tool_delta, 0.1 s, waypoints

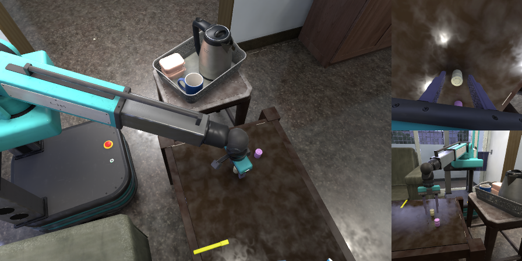R 162 928 382, 15 99 7, -43 0 90, 58. Camera 1432, 0 86 51, 100 0 0

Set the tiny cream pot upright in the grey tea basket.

R501500504
